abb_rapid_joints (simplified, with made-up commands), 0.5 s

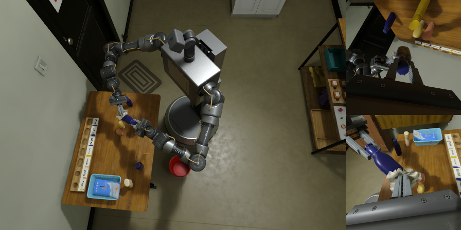R joints 67 43 -61 115 -57 -9 -95, 546 -106 955, 32 70 -64, 91 -42 0, 2. L joints 65 37 -64 117 -45 -10 94, 518 16 978, 25 -84 -48, 90 39 -22, 28. Torso joints 687. Base. Camera 552 606 2344, -18 -33 -93, -80 60 -5
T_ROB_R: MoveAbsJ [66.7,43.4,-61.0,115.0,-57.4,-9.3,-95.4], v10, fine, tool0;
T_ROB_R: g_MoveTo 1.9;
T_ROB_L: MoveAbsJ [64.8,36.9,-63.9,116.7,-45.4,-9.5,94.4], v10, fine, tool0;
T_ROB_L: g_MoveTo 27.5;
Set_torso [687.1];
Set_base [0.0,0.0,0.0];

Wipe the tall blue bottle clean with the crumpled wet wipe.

T_ROB_R: MoveAbsJ [71.8,38.1,-63.0,117.9,-59.9,-12.9,-86.7], v150, fine, tool0;
T_ROB_R: g_MoveTo 0.4;
T_ROB_L: MoveAbsJ [64.4,36.9,-63.6,116.8,-44.8,-9.4,94.1], v10, fine, tool0;
T_ROB_L: g_MoveTo 15.1;
Set_torso [686.0];
